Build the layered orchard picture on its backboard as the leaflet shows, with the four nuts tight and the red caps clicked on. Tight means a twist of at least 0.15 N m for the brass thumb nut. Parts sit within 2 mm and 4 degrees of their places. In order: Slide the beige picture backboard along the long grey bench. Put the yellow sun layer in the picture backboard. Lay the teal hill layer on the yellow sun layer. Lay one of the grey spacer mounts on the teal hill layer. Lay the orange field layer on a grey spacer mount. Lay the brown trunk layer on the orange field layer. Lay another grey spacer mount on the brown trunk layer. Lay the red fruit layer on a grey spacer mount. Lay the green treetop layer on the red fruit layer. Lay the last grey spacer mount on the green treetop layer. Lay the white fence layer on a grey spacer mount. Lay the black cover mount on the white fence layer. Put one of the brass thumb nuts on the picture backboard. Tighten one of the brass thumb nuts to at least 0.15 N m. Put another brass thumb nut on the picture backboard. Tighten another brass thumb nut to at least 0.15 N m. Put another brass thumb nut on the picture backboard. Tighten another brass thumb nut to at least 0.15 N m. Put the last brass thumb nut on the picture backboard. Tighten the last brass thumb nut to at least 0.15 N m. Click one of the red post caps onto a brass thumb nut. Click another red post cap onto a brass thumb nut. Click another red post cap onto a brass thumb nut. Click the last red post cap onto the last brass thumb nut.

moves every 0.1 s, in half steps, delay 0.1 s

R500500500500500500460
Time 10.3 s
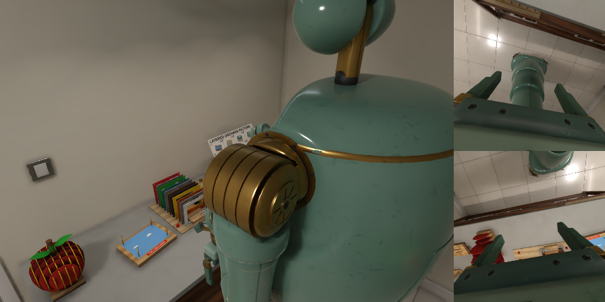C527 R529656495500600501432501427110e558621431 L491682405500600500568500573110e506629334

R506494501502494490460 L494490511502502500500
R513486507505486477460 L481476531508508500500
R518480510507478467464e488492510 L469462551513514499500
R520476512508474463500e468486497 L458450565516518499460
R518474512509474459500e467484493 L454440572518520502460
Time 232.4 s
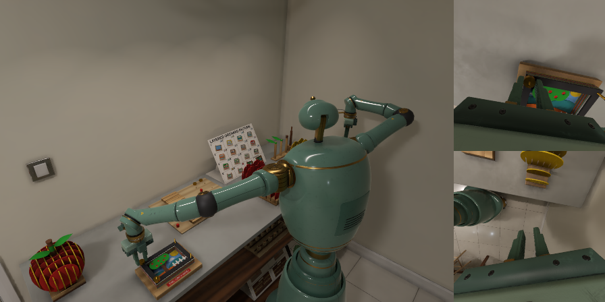C527 R676669637500600500537500593019e715616576 L406722452500600500586500551024e477650450

L502498500500618500500e503506496
L502498500500618500500
L502498500500616498500
L502498500500616498500
L502498500500618500500
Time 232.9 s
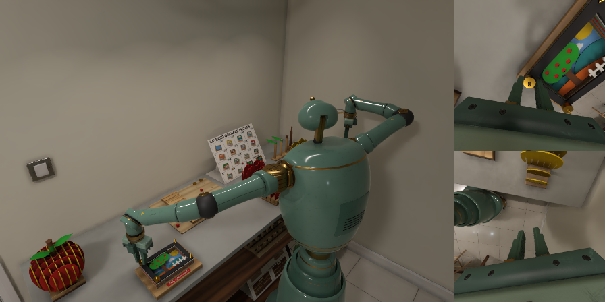C527 R676669637500600500537500593019e715617576 L406722452500600500584500445024e477651450

L502498500500618500500
L502498500500616498500
L502498500500616498500
L502498500500608500500
L502498500500568500500
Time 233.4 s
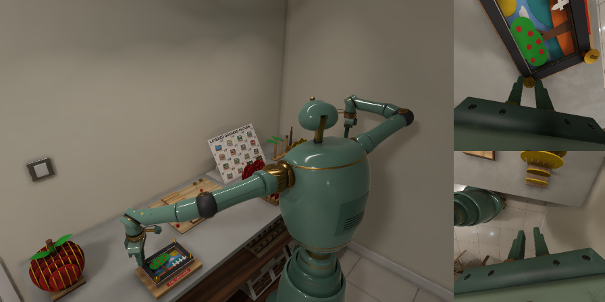C527 R676669637500600500537500593019e715617576 L406722452500600500498500400024e477651450

hold
hold
hold
L502498498500452500510
L502498498500404500500
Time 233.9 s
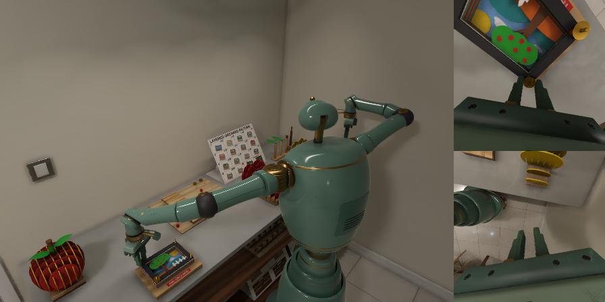C527 R676669637500600500537500593019e715617576 L406722452500600500474500404025e477651450

L502498500500388500500
L500500500500386500500
L500500500500386500500
L500498500500386500500
L500498500500386500500
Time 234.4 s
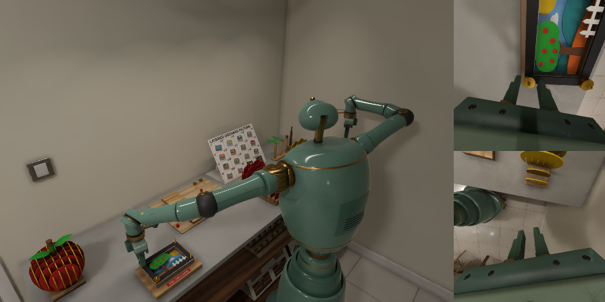C527 R676669637500600500537500593019e715617576 L406722452500600500572500431034e477650450

L500500500500402500466
L500500500500480500500
L500500498498564500500
L500500498500600500500
L500500500500606500500
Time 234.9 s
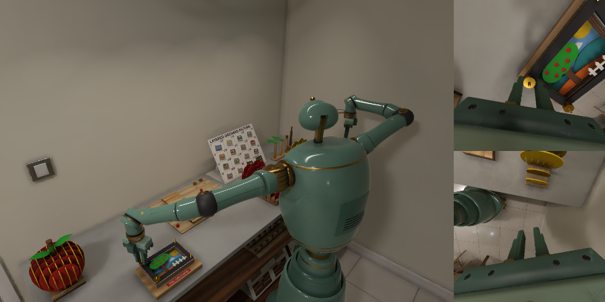C527 R676669637500600500537500593019e715617576 L406722452500600500583500445024e477650450

L502500500500606500500
L502500500500600500500
L500498500500562500500
L500498500500522500500
hold
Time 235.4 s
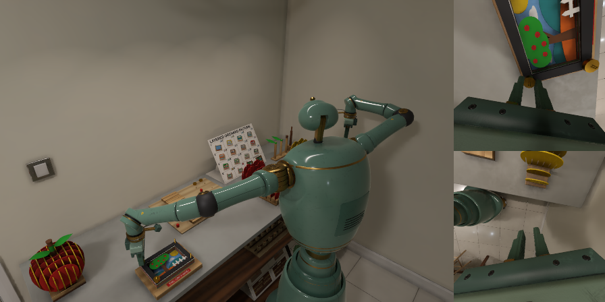C527 R676669637500600500537500593019e715617576 L406722452500600500521500402022e477650450

hold
L500498500500528500500
L500498500500550500500
L500498500500536500500
L500498500500514500500
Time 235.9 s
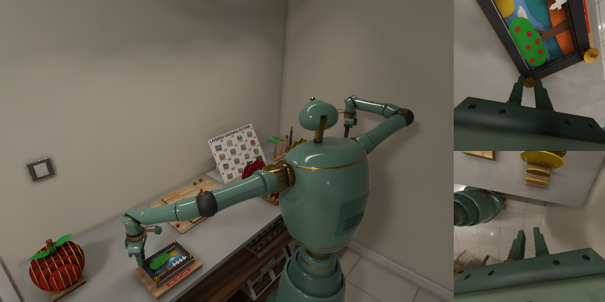C527 R676669637500600500537500593019e715617576 L406722452500600500502500400022e477650450

hold
hold
L502498500500502500512
hold
hold
